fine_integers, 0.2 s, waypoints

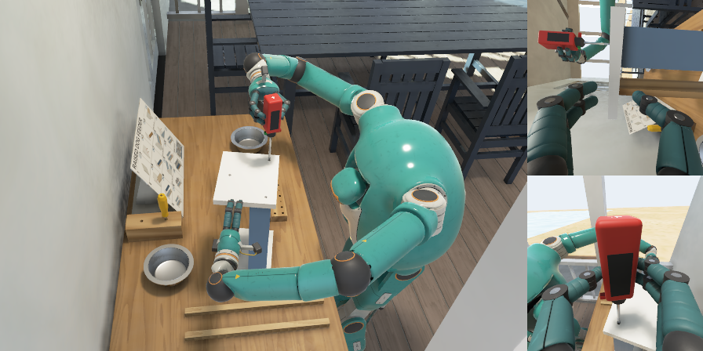R 386 -69 538, -11 98 -15, 99 12 2, 35, tips 0 -23 143, 12 29 147, -12 29 147. L 507 135 369, -22 -98 0, 0 0 -100, 49, tips 0 33 145, 12 -33 147, -12 -32 147. Base. Camera 566 958 1283, -11 -72 -68, -99 12 4
38556,-6853,53752,-12177,-13956,-10711,3490,0,-2277,14306,1151,2920,14719,-1152,2925,14703,50695,13496,36856,-2339,-21087,21016,4892,0,3337,14539,1152,-3287,14692,-1151,-3244,14674,0,0,0

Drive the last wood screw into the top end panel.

38768,-6771,52674,-12358,-13999,-10580,2025,0,1135,12601,1151,-469,13418,-1152,-317,13466,50796,13485,36842,-2335,-21086,21014,4873,0,3317,14515,1151,-3268,14705,-1152,-3277,14680,-4,-1,1
